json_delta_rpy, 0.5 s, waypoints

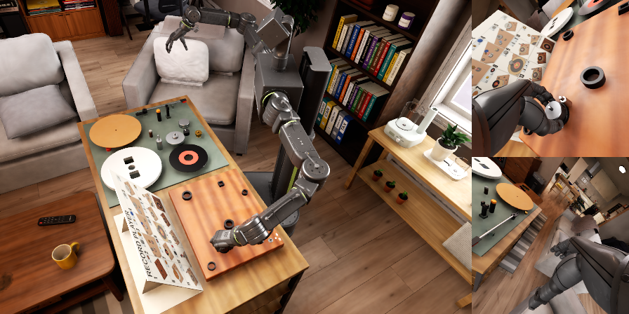R 522 -414 229, 0 0 -100, 94 34 0, 81, tips 13 -10 103, 18 89 104, 3 90 105, -11 90 102, -24 88 86. L 284 656 64, -2 1 -100, -95 32 2, 29, tips 14 -18 104, 20 -60 106, 6 -59 105, -9 -36 47, -18 -35 42. Base. Camera 326 1172 1067, -7 -68 -73, -100 4 6

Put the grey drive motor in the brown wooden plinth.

{"right": {"position": {"x": 0.1, "y": 0.2, "z": 0.0}, "rotation": {"roll": 0.1, "pitch": 0.0, "yaw": 0.0}}, "left": {"position": {"x": 0.3, "y": 0.7, "z": -0.4}, "grip": 0.50, "thumb": {"thumb_x": -1.1, "thumb_y": 6.4, "thumb_z": 0.0}, "index": {"index_x": 0.1, "index_y": -6.8, "index_z": 0.0}, "middle": {"middle_x": 0.0, "middle_y": -7.3, "middle_z": -0.3}, "ring": {"ring_x": 0.0, "ring_y": 1.0, "ring_z": 2.0}, "little": {"little_x": 0.0, "little_y": 1.0, "little_z": 2.0}}, "base": {"forward": 0.1, "left": 0.0, "turn_left": 0.0}}
